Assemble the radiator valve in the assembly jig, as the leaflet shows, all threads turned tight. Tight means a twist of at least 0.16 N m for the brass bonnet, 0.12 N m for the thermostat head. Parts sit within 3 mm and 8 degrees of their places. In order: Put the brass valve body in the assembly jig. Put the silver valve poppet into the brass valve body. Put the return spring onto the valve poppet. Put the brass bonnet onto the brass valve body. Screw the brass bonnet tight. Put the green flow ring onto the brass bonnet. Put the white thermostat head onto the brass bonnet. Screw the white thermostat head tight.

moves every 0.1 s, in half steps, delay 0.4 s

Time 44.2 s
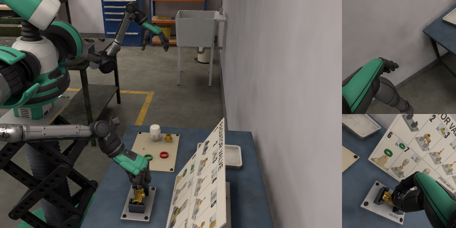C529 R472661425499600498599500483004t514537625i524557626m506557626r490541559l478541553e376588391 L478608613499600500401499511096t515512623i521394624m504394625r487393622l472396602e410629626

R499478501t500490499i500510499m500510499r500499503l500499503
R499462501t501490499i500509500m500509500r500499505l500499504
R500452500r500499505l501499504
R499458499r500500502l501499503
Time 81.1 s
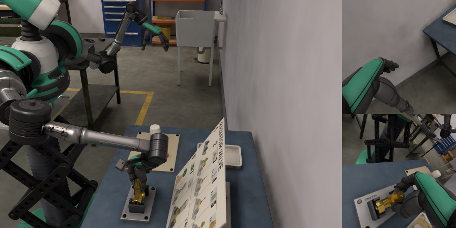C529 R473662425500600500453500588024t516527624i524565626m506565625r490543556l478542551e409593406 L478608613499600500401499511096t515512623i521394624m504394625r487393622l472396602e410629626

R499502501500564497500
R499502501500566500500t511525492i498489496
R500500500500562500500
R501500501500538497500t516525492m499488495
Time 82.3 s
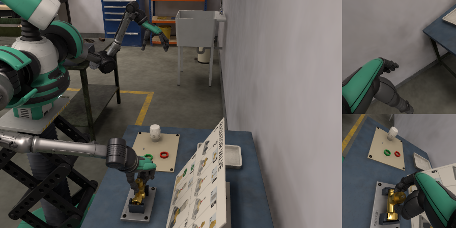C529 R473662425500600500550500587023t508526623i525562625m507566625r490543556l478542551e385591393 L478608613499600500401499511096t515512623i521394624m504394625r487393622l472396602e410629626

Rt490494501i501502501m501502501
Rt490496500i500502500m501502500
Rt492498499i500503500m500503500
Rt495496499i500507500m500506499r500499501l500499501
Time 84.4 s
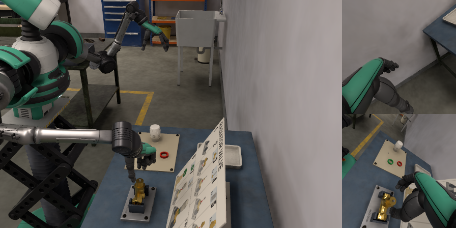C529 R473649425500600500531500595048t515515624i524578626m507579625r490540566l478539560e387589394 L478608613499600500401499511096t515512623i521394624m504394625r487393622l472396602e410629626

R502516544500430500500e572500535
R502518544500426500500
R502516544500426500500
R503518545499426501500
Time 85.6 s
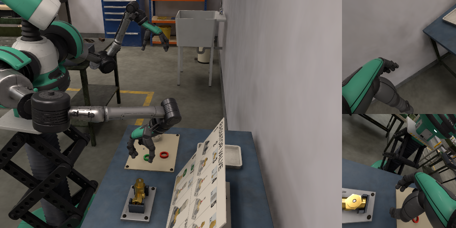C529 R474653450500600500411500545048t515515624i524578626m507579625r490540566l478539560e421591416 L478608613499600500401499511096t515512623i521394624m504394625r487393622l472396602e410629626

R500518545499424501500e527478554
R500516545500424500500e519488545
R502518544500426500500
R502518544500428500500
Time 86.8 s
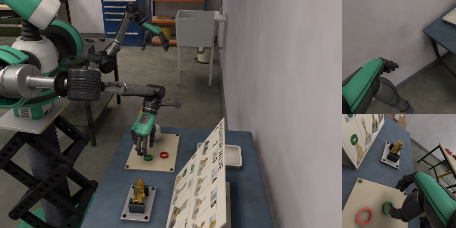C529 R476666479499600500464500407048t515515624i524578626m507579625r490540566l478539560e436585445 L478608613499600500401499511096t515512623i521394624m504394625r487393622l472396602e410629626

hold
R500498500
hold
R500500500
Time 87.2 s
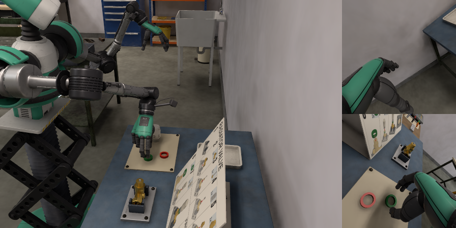C529 R476670482500600500483500402048t515515624i524578626m507579625r490540566l478539560e436585447 L478608613499600500401499511096t515512623i521394624m504394625r487393622l472396602e410629626

R500504500
R500508500
R500514500499500499500
R500522500
R499526501
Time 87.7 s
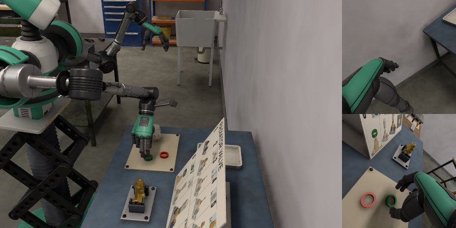C529 R476670482500600500482500402048t515515624i524578626m507579625r490540566l478539560e436585447 L478608613499600500401499511096t515512623i521394624m504394625r487393622l472396602e410629626

R499524501
R500518500
R500512500
hold
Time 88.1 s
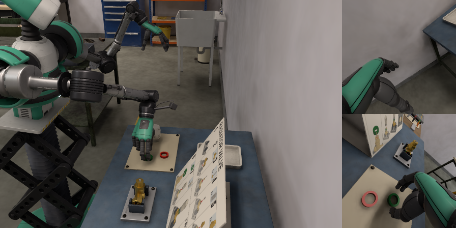C529 R476674482500600500482500402048t515515624i524578626m507579625r490540566l478539560e437587448 L478608613499600500401499511096t515512623i521394624m504394625r487393622l472396602e410629626

Ri500501500
Rt500503500i500497499m500497500
Rt500505500i500494499m500495500
Ri500495500
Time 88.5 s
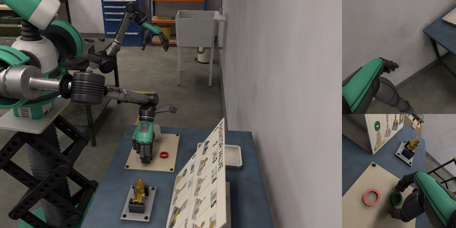C529 R476677483501600499482500402048t515515624i524578626m507579625r490540566l478539560e437589449 L478608613499600500401499511096t515512623i521394624m504394625r487393622l472396602e410629626

Ri500496500m500495500
Rt500504500i500496500m500495500
Rt500504500i500496500m500495500
Rt500505500i500496500m500495500
Ri500496500m500495500
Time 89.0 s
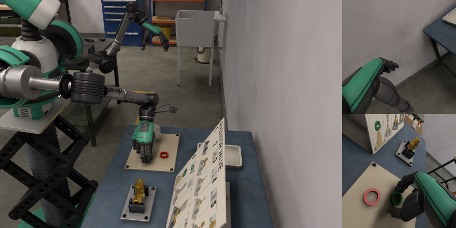C529 R477677483501600500482500402042t515517624i524573625m507575625r490540566l478539560e437589449 L478608613499600500401499511096t515512623i521394624m504394625r487393622l472396602e410629626

Rt500505500i500496500m500496500
Rt500506500i500496500m500495500
Ri500496500m500495500
Rt500502500i500496500m499500500
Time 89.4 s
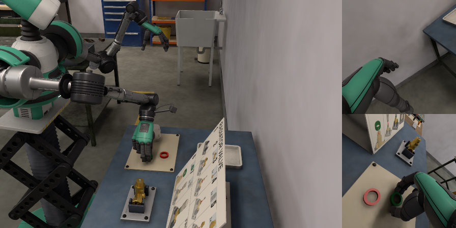C529 R477677483501600500482500402036t515518624i524568625m507569625r490540566l478539560e437589449 L478608613499600500401499511096t515512623i521394624m504394625r487393622l472396602e410629626

Rt501507499i500499500m500499500
Rt501513498i499498499m500497499r500501498l501500498
Rt501517497i499496498m500495498r500500497
Rr500500497l501500497
Ri499493498m499493497r500500497
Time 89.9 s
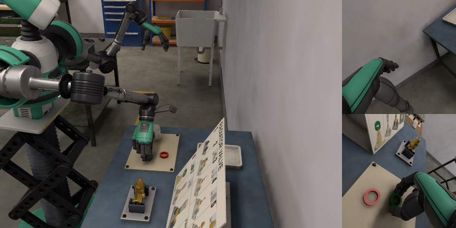C529 R477676483501600500482500402031t515518625i524563626m506565625r490540566l478539560e437589449 L478608613499600500401499511096t515512623i521394624m504394625r487393622l472396602e410629626

Rr500500497l501500498
Rt501515497m500493498r500500497l500500498
hold
R499498496m500494498r500501497l500500498
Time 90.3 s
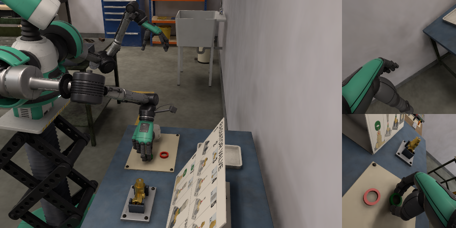C529 R477677483501600500482500402029t515520624i524564625m506565625r490540563l479539557e437589449 L478608613499600500401499511096t515512623i521394624m504394625r487393622l472396602e410629626

R499490493499498501500
R500474479500492500500r500501498l500501498
R498460462500484500500
R496454439500476500500t500515497r499501498l500501498
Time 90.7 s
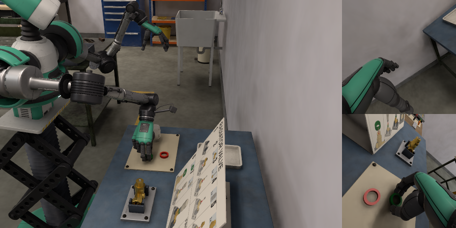C529 R476676483501600500482500402029t515520624i523564625m506564625r490540560l479539555e437589449 L478608613499600500401499511096t515512623i521394624m504394625r487393622l472396602e410629626

R497452422499470501500
R498454411499466501500
R497454404500464500500r500502499l500501499
R497454404501464501500
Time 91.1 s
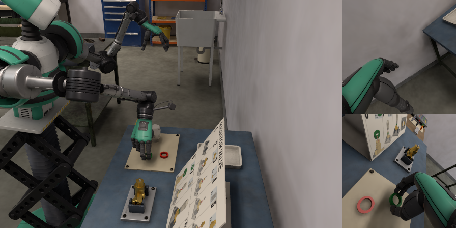C529 R476670477501600500491500400029t515520624i523564625m506564625r490541557l478540552e436585443 L478608613499600500401499511096t515512623i521394624m504394625r487393622l472396602e410629626

R497456406500464500500
R497456406500464500500e416496412
R497456406499464501500e404512411
R496464412499466501500e408528424
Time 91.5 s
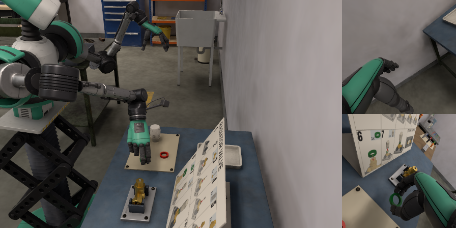C529 R476660457501600500517500401029t514521624i523564625m506565625r490542556l478541551e426575425 L478608613499600500401499511096t515512623i521394624m504394625r487393622l472396602e410629626

R497476422500470500500e417528443
R498492440500476500500
R498508462500484500500
R501514483
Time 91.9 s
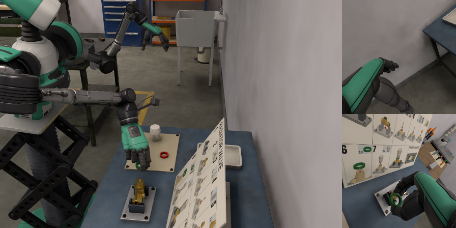C529 R475651436500600501543501410029t514521624i523564625m506565625r490543555l478542551e408573406 L478608613499600500401499511096t515512623i521394624m504394625r487393622l472396602e411629626

R500518494499498499500
hold
R500502500
hold
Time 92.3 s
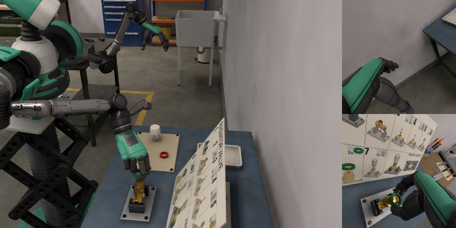C529 R474650425500600501557501418029t514521624i523564625m506565625r490543555l478542551e394578397 L478608613499600500401499511096t515512623i521394624m504394625r487393622l472396602e410629626

R500500500
hold
R501500499500500503500
R503502500501500507500
R506504500500500508500
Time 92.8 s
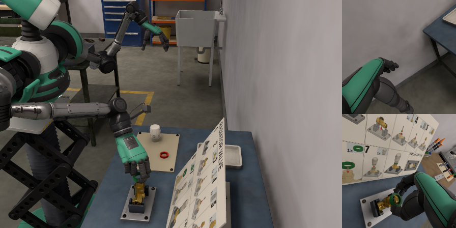C529 R474652425500600500557500418029t514521624i523564625m506565625r490543555l478542551e393579397 L478608613499600500401499511096t515512623i521394624m504394625r487393622l472396602e410629626

R506506500501500510500
R504510499
R501512499500500503500
R499510499
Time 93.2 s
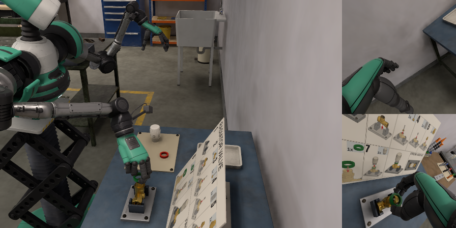C529 R475652425497600501557502418029t514521624i523564625m506565625r490543555l478542551e394578397 L478608613499600500401499511096t515512623i521394624m504394625r487393622l472396602e410629626

R500506500
hold
hold
hold
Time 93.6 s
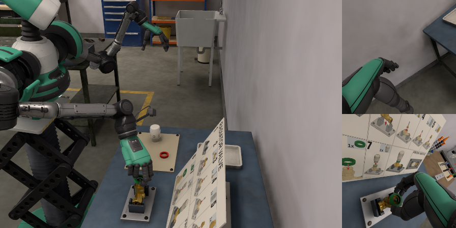C529 R475655424493600501557505418029t514521624i523564625m506565625r490543555l478542551e397578399 L478608613499600500401499511096t515512623i521394624m504394625r487393622l472396602e410629626

R499502501
R497506500
R497512500e499512499
R499514501e501520499
R499512501e503514500
R499508499e499504499
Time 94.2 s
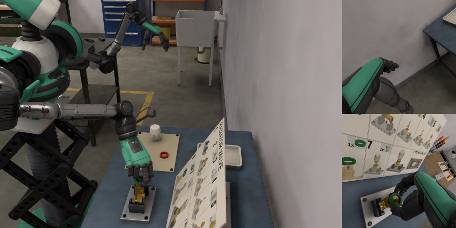C529 R475655425493600501557505418029t514521624i523564625m506565625r490543555l478542551e397579399 L478608613499600500401499511096t515512623i521394624m504394625r487393622l472396602e410629626

hold
Rt501511498i499495499m500494498
Rt500504500i500498500m500498500
R499498501t500499500i500501500m500501500
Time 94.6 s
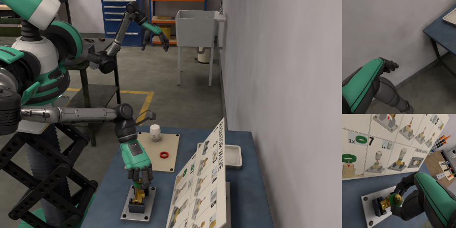C529 R475658425493600501557505418029t514521624i523564625m506565625r490543555l478542551e398581398 L478608613499600500401499511096t515512623i521394624m504394625r487393622l472396602e410629626

Rt500499500i500501500m500501500
Rt500499500i500502500m500502500
Rt500498500i500502500m500502500
Rt500495500i500507500m500507500r500499501l500499501
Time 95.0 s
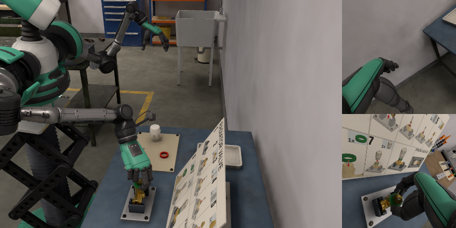C529 R475658425493600501557505418029t514520624i523564625m506565626r490543555l478542551e397581398 L478608613499600500401499511096t515512623i521394624m504394625r487393622l472396602e411629626

Rt501493500i500512500m500512500r500499502
Rt501496500i500511500r500499505l500499504
Rt501500500r500499504l501499503
Rr500499506l501499506
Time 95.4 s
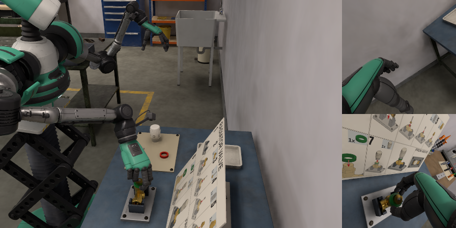C529 R475658425493600501557505418034t514518625i524566625m506567626r490543555l478542551e397581398 L478608613499600500401499511096t515512623i521394624m504394625r487393622l472396602e411629626

R500498500t500501500i500502500m500502500r500499505
R500494503t500497500i500504500m500504500r500499505l501499504
R501488510499498499500i500504500r500500502l500500502
R501484526499494499500t500497500r500500501l500500501
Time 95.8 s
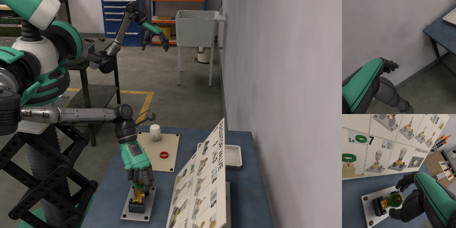C529 R475658425493600501557505418051t515513625i524578625m506579626r490542560l478540554e397581398 L478608613499600500401499511096t515512623i521394624m504394625r487393622l472396602e411629626

R503484545500488500500
R505486571500482500500
R507490588500478497500
R506494599500476497500
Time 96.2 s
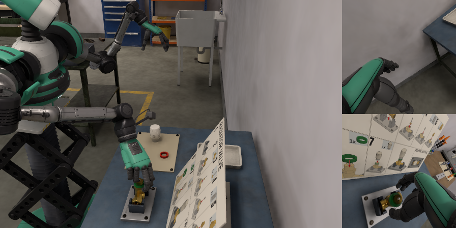C529 R475657426493600500558504418055t515512625i524582625m506582626r490540565l479539559e397581398 L478608613499600500401499511096t515512623i521394624m504394625r487393622l472396602e411629626

R507496604500474497500e550486538
R507496604501474499500
R507496604501474499500
R504502601501474499500
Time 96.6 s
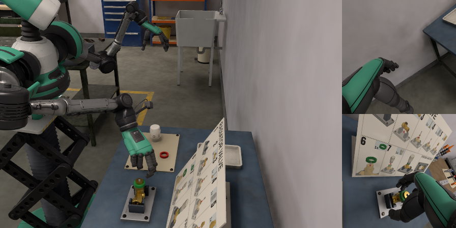C529 R476654440494600499567503426057t515511625i524583625m506583626r490540566l478539559e403579402 L478608613499600500401499511096t515512623i521394624m504394625r487393622l472396602e411629626

R507496598502476496500
R506496599503476497500
R506496602501474499500e544492558
R507496604501474499500
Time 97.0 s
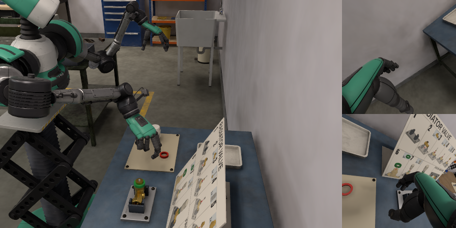C529 R478654462496600498580502440057t515511625i524583625m506583626r490540566l478539559e415577411 L478608613499600500401499511096t515512623i521394624m504394625r487393622l472396602e410628625

R509496602503474497500
R507496601503474497500
R505502595503476497500
R504504577500480497500
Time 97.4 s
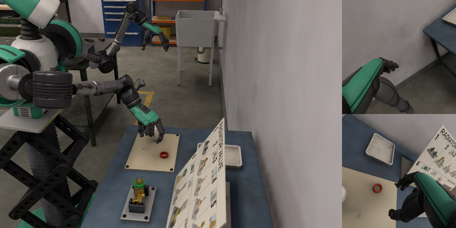C529 R480653484498600498590501457057t515511625i524583625m506583626r490540566l478539559e424577422 L478608613499600500401499511096t515512623i521394624m504394625r487393622l472396602e410628626

R504508558500486497500
R502510536501492499500
R501510516503496500500
R500506503501498499500
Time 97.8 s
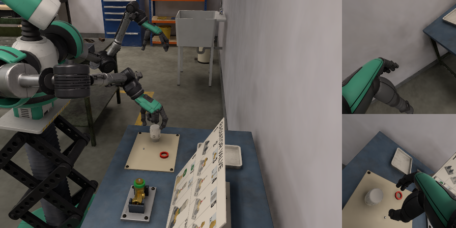C529 R481653507499600499597500475057t515511625i524583625m506583626r490540566l478539559e432577436 L478608613499600500401499511096t515512623i521394624m504394625r487393622l472396602e410629626

hold
hold
R500498500
hold
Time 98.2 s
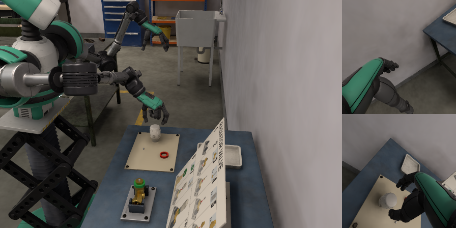C529 R482655515500600499598500482057t515510625i524583625m506583626r490540566l478539559e435579442 L478608613499600500401499511096t515512623i521394624m504394625r487393622l472396602e410629626

R500502500
R500510500501500501500
R500518500
R500524500
R499530501
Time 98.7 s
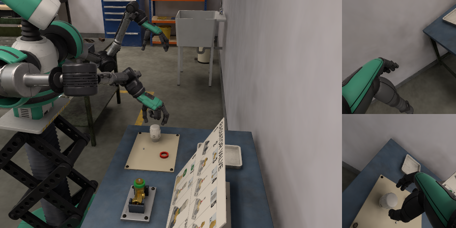C529 R482655515501600500598499482057t515510625i524583625m506583626r490540566l478539559e435579442 L478608613499600500401499511096t515512623i521394624m504394625r487393622l472396602e410629626

R499530501
R500522500
R501514499
hold
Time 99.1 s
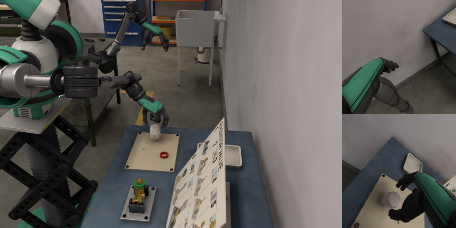C529 R482660515500600500598500482057t515510625i524583625m506583626r490540566l478539559e435581442 L478608613499600500401499511096t515512623i521394624m504394625r487393622l472396602e410629626

hold
Rt500503500i500497500m500497500
Rt500505500i500495500m500494500
Rt500505500i500495500
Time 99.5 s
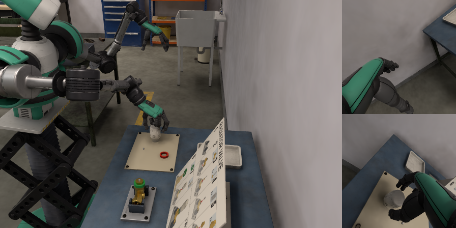C529 R482664515500600500598500482057t515510625i524583625m506583626r490540566l478539559e435584443 L478608613499600500401499511096t515512623i521394624m504394625r487393622l472396602e410629626

Rt500504500i500495500m500494500
Rt500504500i500495500m500494500
Rt500504500i500495500m500494500
Rt500504500i500495500m500494500
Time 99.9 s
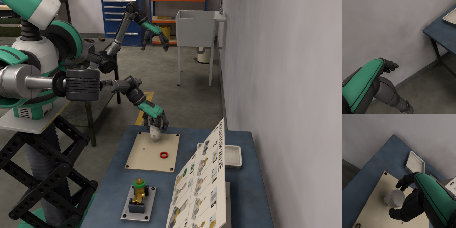C529 R482664515500600500598500482050t515514625i524579625m506579626r490540566l478539559e436584443 L478608613499600500401499511096t515512623i521394624m504394625r487393622l472396602e410629626

Rt500504500i500495500m500499499
Rt500500499i500495500
Rt500504500i500498500m500496499
Rt501511498i499496499m500492498r500500498l501500499
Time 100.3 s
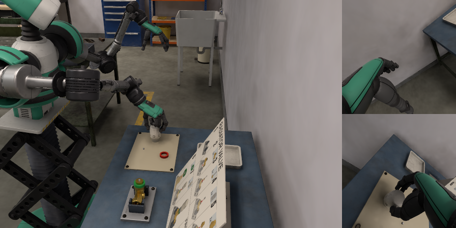C529 R482664515500600500598500482040t515518625i524573625m506573626r490540566l478539559e435584443 L478608613499600500401499511096t515512623i521394624m504394625r487393622l472396602e410629626

Rt501513498i499496499r500500497l501500497
Rt501514497i499495498
Rt501514497i499494498m500493498r500500497l501500497
Rr500500497
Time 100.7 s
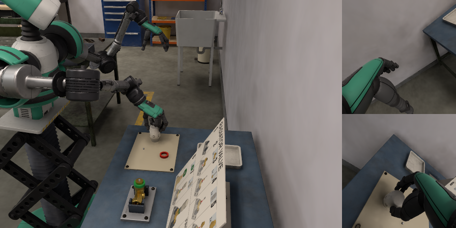C529 R482664515500600500598500482038t515518625i524571626m506571625r490540566l478539559e435584443 L478608613499600500401499511096t515512623i521394624m504394625r487393622l472396602e410629626

Rl500500498
Rr500500497l500500498
hold
R499492499r500501497l500501498
R498482491
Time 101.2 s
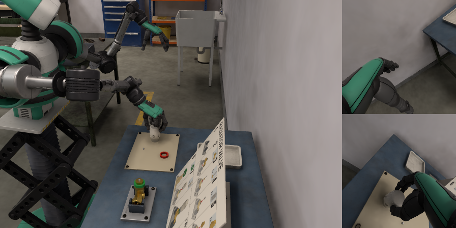C529 R482664515500600500598500482036t515519624i523571625m506570625r490540561l479539555e435584443 L478608613499600500401499511096t515512623i521394624m504394625r487393622l472396602e410629626

R499470474500498500500
R497464455i500494499r499501499l500501499
R493460429500496500500t500514498m500492498
R491462406500494500500t500516497i499493499m500491497r500501499l500501499
R490464396500494500500t501518497i499492499m500490497r500501499
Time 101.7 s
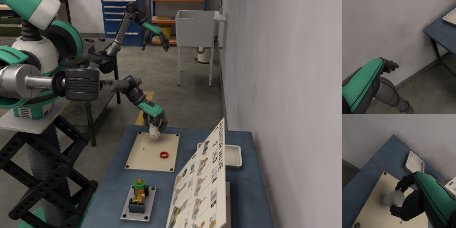C529 R482663515500600500598500482036t515519624i523571625m506570625r490541557l479540552e435583442 L478608613499600500401499511096t515512623i521394624m504394625r487393622l472396602e410629626

R490466393501494501500t501519496i499492498
R490466393499494501500r500501499
R490468396499494501500
R490468396499494501500e413494430 Le500502500
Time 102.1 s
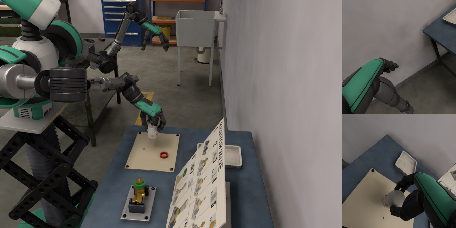C529 R481655500501600500599499485036t515519624i524571625m506570625r490542557l478541551e428578428 L478608613499600500401499511096t515512623i521394624m504394625r487393622l472396602e410629626

R490466393500494500500e409502437
R492466395500494500500e404508444
R492468395500494500500
R490470396499494501500
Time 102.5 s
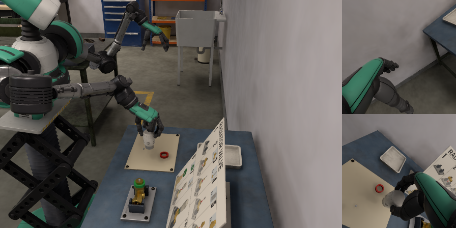C529 R478647477500600500600500490036t515520624i524570625m506570625r490543556l478542551e411575408 L478608613499600500401499511096t515512623i521394624m504394625r487393622l472396602e410629626

R493464393500494500500
R491472398500494500500
R491480406
R493496429499496501500
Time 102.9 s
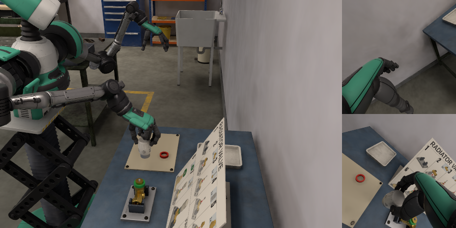C529 R476641454500600500600500495036t515520624i524570625m506570625r490543556l478542551e391577396 L478608613499600500401499511096t515512623i521394624m504394625r487393622l472396602e411629626

R497510452
R500518476
R499518493
R500510500
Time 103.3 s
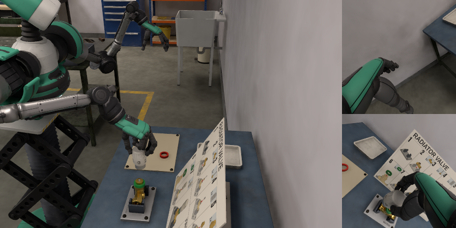C529 R474635432501600500600499499036t515520624i524570625m506570625r490543556l478542551e374584391 L478608613499600500401499511096t515512623i521394624m504394625r487393622l472396602e411629626

hold
R500498500
hold
R500500500
